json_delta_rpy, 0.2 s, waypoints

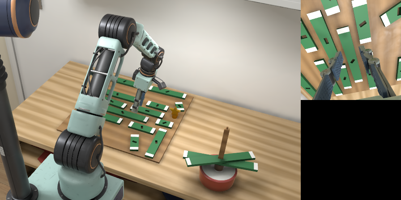R 574 66 95, -1 20 -98, -100 -4 0, 43. Base. Camera -583 -447 1105, 73 29 -61, 39 -92 4

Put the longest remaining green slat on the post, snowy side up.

{"arm": {"position": {"x": 6.0, "y": 37.5, "z": -16.0}, "rotation": {"roll": 0.0, "pitch": 0.0, "yaw": -1.0}}, "base": {"forward": -0.3, "left": 0.1, "turn_left": 0.0}}
